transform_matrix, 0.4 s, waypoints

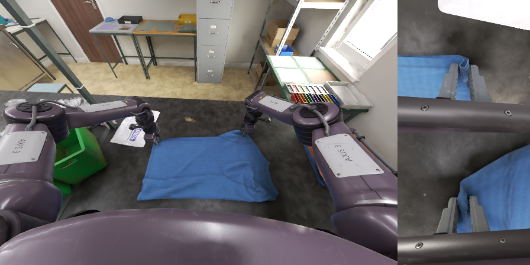R 624 -240 14, 0 0 -100, -100 0 0, 16. L 528 287 14, 0 0 -100, 100 0 0, 16. Base. Head 4 54. Camera 128 6 687, 58 4 -81, 7 -100 0
right matrix: -0.002 -1.000 -0.002 0.624 -1.000 0.002 0.001 -0.240 -0.001 0.002 -1.000 0.014; gripper: 0.016
left matrix: 0.004 1.000 0.004 0.528 1.000 -0.004 0.000 0.287 0.000 0.004 -1.000 0.014; gripper: 0.016
base: 0.000 0.000 0.000
head: 0.070 0.941

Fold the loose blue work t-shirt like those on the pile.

right matrix: -0.002 -1.000 -0.003 0.626 -1.000 0.002 0.001 -0.240 -0.001 0.003 -1.000 0.011; gripper: 0.011
left matrix: 0.004 1.000 0.003 0.529 1.000 -0.004 0.000 0.287 0.000 0.003 -1.000 0.011; gripper: 0.012
